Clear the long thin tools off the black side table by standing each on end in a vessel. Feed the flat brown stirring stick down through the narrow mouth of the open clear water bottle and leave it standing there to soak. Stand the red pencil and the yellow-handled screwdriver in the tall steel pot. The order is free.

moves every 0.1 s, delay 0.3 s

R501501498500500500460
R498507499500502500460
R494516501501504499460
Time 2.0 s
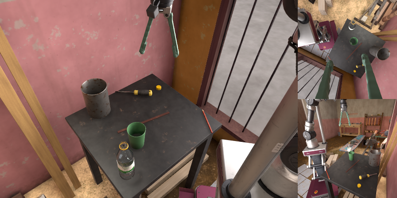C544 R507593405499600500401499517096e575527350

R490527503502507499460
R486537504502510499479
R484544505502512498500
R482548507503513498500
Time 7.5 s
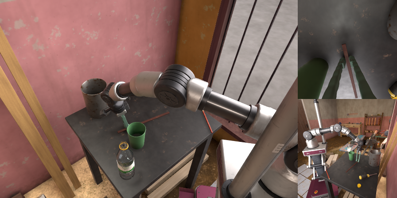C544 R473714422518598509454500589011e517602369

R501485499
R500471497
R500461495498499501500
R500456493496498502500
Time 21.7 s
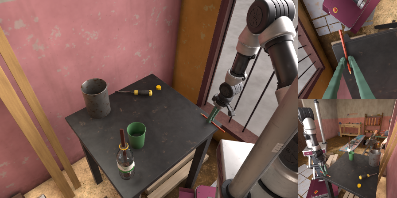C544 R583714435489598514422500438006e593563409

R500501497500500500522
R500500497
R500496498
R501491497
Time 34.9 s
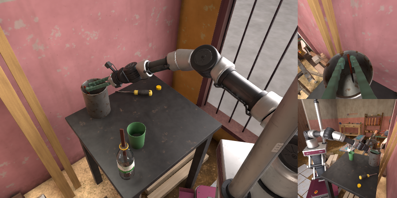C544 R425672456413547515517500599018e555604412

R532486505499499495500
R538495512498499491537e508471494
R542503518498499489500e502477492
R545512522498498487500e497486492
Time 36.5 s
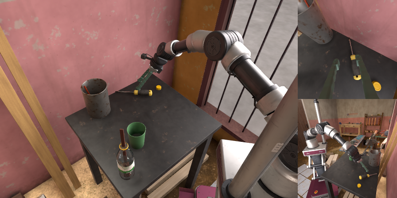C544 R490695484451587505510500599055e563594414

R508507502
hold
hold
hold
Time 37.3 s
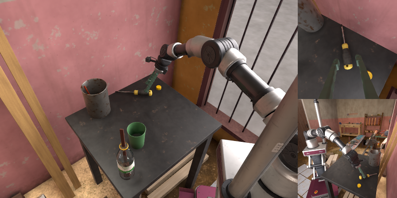C544 R497702488458591504510500600055e563600415

R494517496500501500500
R493520497
R493519497
R494516497
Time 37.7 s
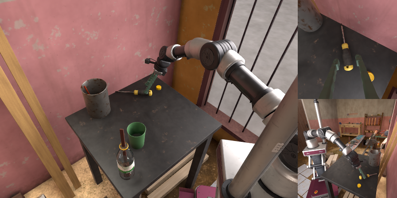C544 R496705488458591504511500599055e562602415

R496511497
R498507497
hold
R501500496
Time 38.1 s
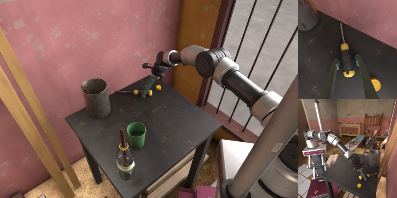C544 R492713488458591504511500599055e559612415

hold
hold
hold
hold
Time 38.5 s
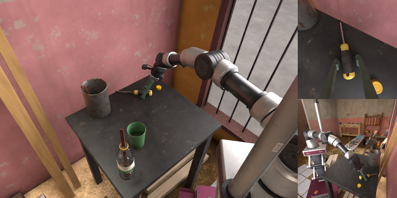C544 R492714488458591505511500599055e559613415

hold
R501499497
hold
hold
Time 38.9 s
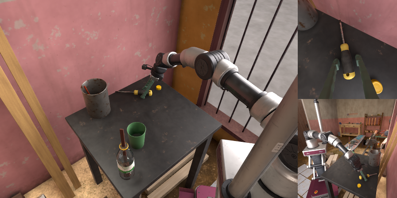C544 R492714488458591505511500599055e559613415

hold
R501500496500501500460
R501500496500501500460
R501500496500500500460
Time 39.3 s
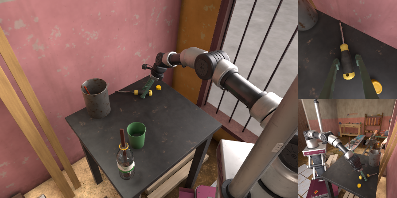C544 R492714488458591505511500599055e559613415

R502499496500500500460
hold
hold
R501496496
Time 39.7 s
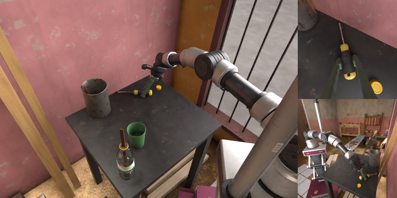C544 R492714488459591505512500599033e558614415

R501490496
R500479496501499500500
R499469496502498500500
R496461495503496499500
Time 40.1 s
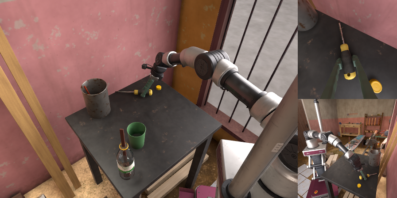C544 R492712488459591505512500599033e559612415

R493455493505493497500
R490452491507491495500
R488449491509490495500
R488449491509490495500
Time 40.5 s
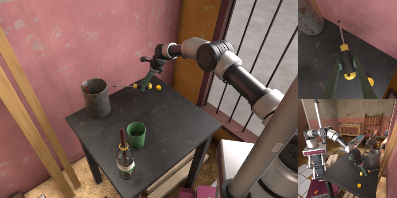C544 R490696487460591507505495600032e557598412

R488448491509489495500
R488452491509488494500
R487455491509488494500
R487463490510489494500
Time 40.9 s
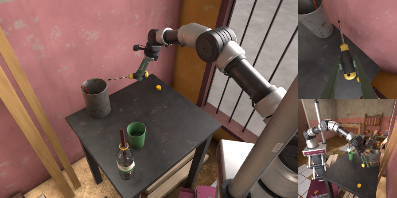C544 R484673484466593513489482598032e553583404

R486471490511488494500
R485479490511487494500
R485484490511487494500
R485486490511487494500
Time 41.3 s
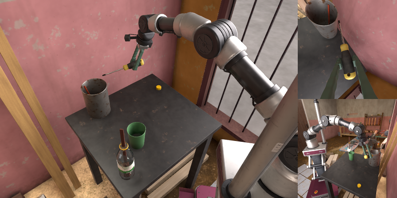C544 R478656481472593522469470590032e548576396

R484487489511486494500
R484487490511486494500
R485488491511487494500
R485487490512487494500
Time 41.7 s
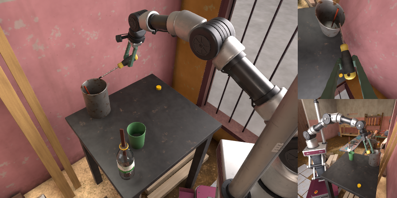C544 R471649478475592531448460576032e543573389

R484486489512486494500
R484486489511486494500
R484487490511487494500
R484488490511487494500
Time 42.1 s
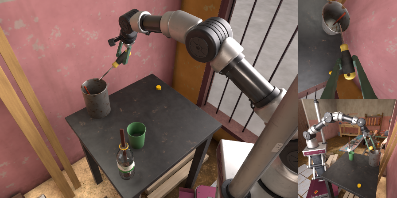C544 R465644475476588540433455559032e540571384

R484487489512486493500
R485487490512487494500
R484488491511487494500
R484489490511487494500
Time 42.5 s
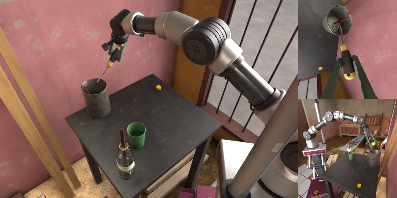C544 R457637472475582551417455532032e536568376

R484490490511486494500
R484490489511486493500
R484490490511487493500
R483491490512487494500
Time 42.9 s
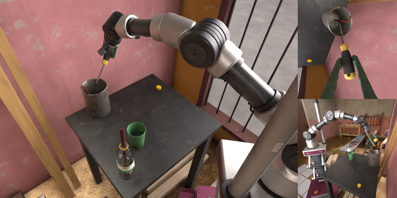C544 R450631469472576559409460507032e533567371

R484492489511486494500
R484493489511486494500
R483494489511486494500
R483495490511487494500
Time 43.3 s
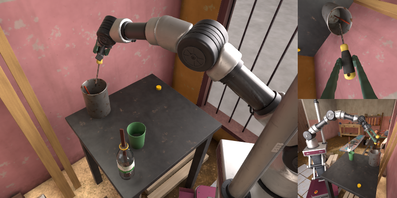C544 R443628466467569564406469485032e532566367

R484495489511487494500
R485497489511487494500
R485498490511487494500
R487499491509489495500
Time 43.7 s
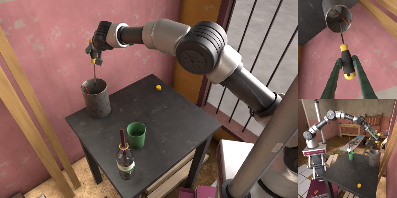C544 R435624462459561568410485459032e530566362

R490500493507492496500
R495501495504495498500
R498501496
hold
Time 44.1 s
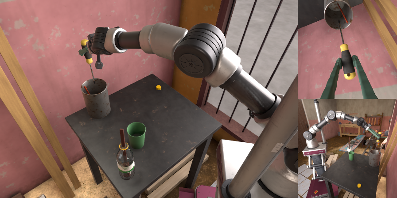C544 R429623459453555569417499444032e528566360

hold
hold
hold
hold
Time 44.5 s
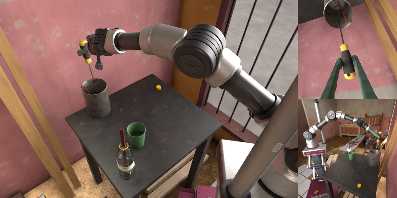C544 R428623459451555568418500442032e528566360

R501502496
hold
hold
R500502497500500499500
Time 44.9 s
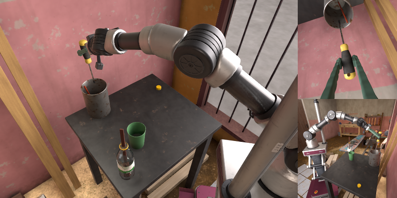C544 R428623458451555568418499442032e528566360

hold
R501503498
R501510498
R500519497
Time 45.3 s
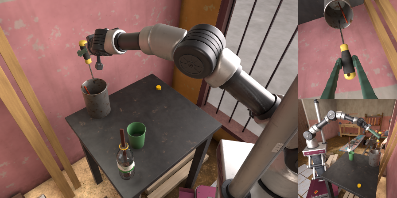C544 R428623458452555568418500442032e528566360

R499531497
R499540496
R500545497
R501549497
